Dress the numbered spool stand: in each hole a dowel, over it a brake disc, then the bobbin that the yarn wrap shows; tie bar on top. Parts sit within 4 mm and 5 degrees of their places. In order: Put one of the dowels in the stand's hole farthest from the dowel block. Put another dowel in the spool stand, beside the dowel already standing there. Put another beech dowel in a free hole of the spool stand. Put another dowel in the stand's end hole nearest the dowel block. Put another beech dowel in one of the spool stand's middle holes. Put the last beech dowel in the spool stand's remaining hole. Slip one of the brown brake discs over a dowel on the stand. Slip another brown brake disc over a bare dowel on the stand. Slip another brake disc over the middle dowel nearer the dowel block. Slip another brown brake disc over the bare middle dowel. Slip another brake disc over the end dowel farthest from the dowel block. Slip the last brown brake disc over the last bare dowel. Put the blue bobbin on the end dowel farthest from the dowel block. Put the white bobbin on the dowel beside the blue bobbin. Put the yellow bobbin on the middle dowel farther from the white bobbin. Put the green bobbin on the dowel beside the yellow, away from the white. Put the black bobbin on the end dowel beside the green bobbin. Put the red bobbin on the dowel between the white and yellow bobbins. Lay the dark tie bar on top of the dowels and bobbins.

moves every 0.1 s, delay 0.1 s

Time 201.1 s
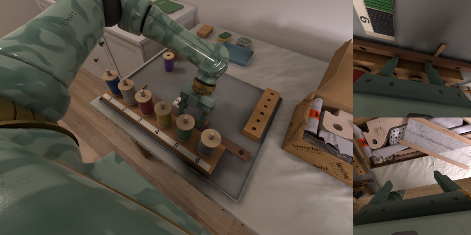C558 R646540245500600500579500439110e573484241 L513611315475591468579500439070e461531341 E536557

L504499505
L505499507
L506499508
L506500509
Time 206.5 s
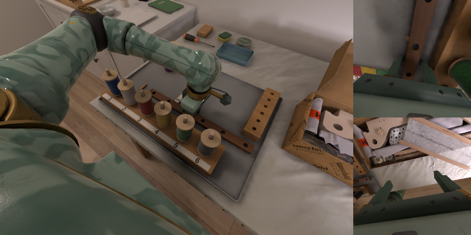C558 R646540245500600500579500439110e573483241 L517613322501600500439500421050e448546342 E536557

hold
L500499500500500500460
L500499500500500500460
L500499500500500500464
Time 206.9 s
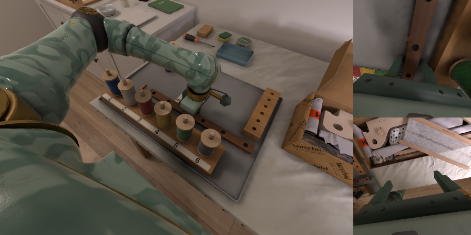C558 R646540245500600500579500439110e573484241 L517614322501600500439500421031e449546342 E536557

hold
hold
L499494499
L499486500
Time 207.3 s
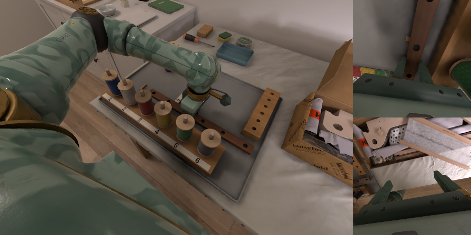C558 R646540245500600500579500439110e573483241 L517613322501600500439500421031e449545342 E536557

L496475503
L491465506
L482462509500500501500
L474461511
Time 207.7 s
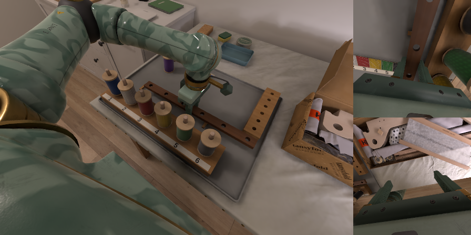C558 R646540245500600500579500439110e573483241 L513600325501600500439500421031e443537343 E536557

L469462510501501502500
L466463506
L465463501500501502500
L465464496500500502500
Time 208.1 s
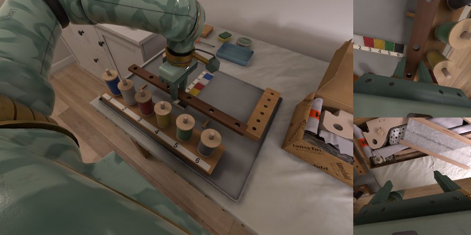C558 R646540245500600500579500439110e573484241 L499583328500600501438500421031e428529340 E536557

L470472492501500502500
L475480490
L483488492500500502500
L490494495
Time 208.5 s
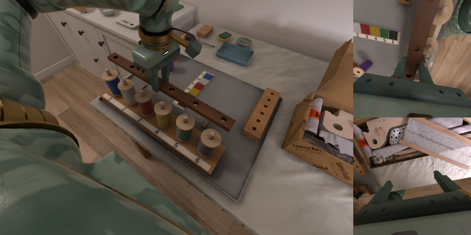C557 R646540245500600500579500439110e573484241 L489574324498600502438500422031e419524336 E536557

hold
hold
hold
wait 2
L496500494
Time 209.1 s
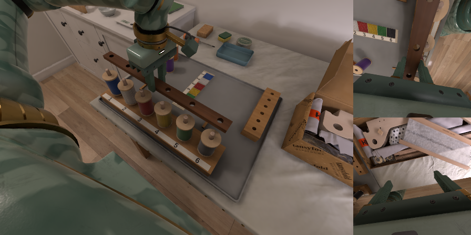C558 R646540245500600500579500439110e573484241 L488574324497600502438499421031e418524336 E536557

L493501489
L490502485500499500500
L490504485
L493507490
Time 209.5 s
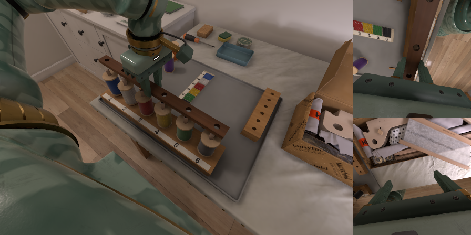C558 R646540245500600500579500439110e573483241 L484575318497600502439500421031e415525334 E536557

L497509495499500500500
L499509498
L500507499
hold
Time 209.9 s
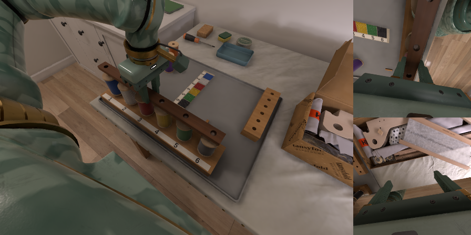C558 R646540245500600500579500439110e573483241 L483579317497600501439499421031e415527334 E536557

L500500499
hold
hold
L499501500
L499504499
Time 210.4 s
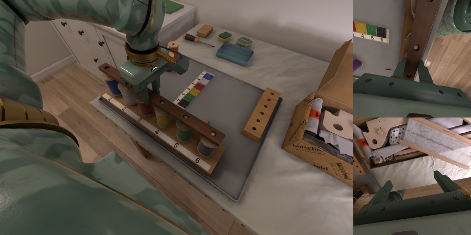C558 R646540245500600500579500439110e573483241 L483580317497600501439499421031e415527335 E536557

L500507499
L500509499
L500507500
L499504500500500499519
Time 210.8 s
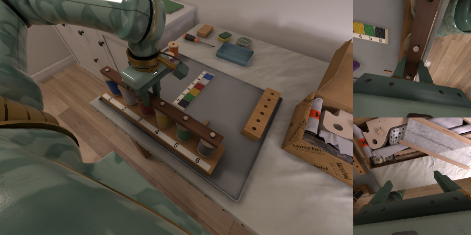C558 R646540245500600500579500439110e573483241 L483583317497600501439499421031e415529335 E536557

hold
L500500499
hold
L500499500
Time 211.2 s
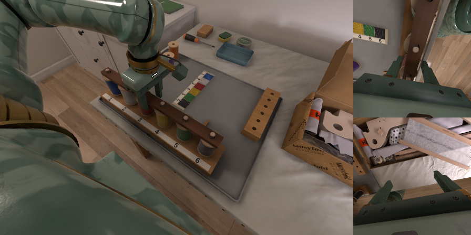C558 R646540245500600500579500439110e573484241 L483584317498600501439499421050e414529335 E536557

L499494500
L499487500501500500540
L500476500501500500540
L502468501500500501540
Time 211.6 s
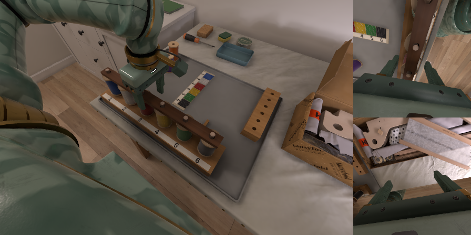C558 R646540245500600500579500439110e573484241 L483578317498600502439500421090e414526334 E536557

L505465507500500501520
L510466514
L517469523
L522473528
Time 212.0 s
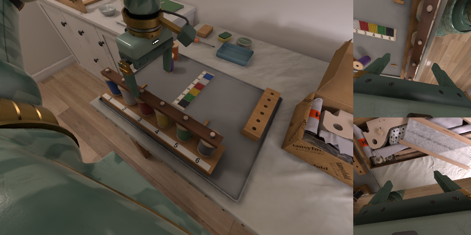C557 R646540245500600500579500439110e573484241 L488563323497600501439499421110e419519335 E536557

L522477529
L519480525
L513486518
L508492511
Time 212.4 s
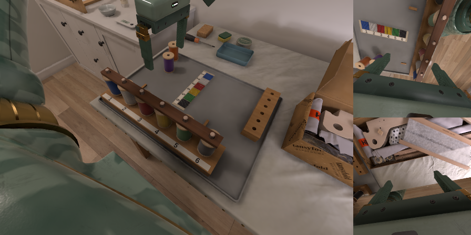C558 R646540245500600500579500439110e573484241 L496555334497600501439499421110e427514336 E536557

L503496505
hold
hold
hold
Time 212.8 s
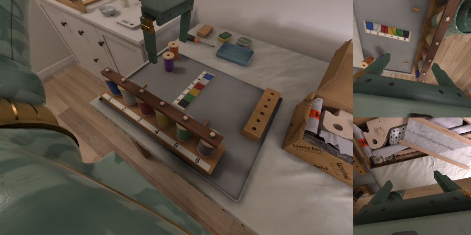C558 R646540245500600500579500439110e573484241 L497554335497600501439499421110e428514336 E536557

hold
hold
hold
hold
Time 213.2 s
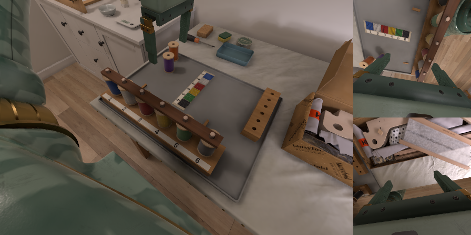C558 R646540245500600500579500439110e573484241 L497554335497600501439500421110e428514336 E536557

hold
hold
hold
hold
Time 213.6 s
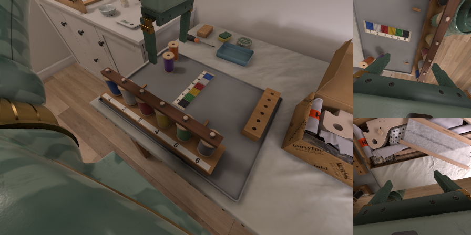C558 R646540245500600500579500439110e573484241 L497554335497600501439499421110e428514336 E536557

done
